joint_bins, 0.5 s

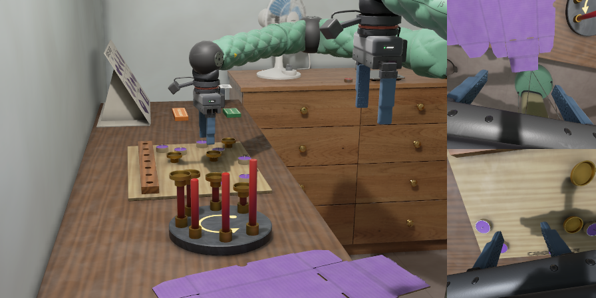R joints 95 56 -95 106 -88 88 -142, 761 -312 117, 0 0 -100, 20 -98 0, 64. L joints 109 67 -82 132 113 -103 68, 517 292 324, 0 0 -100, 0 -100 0, 110. Torso joints 573. Base. Camera 843 1270 548, -8 -96 -28, -100 8 0

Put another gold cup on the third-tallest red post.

124 160 122 128 123 121 89 148 130 127 129 126 130 126 128 255 122 128 128 128
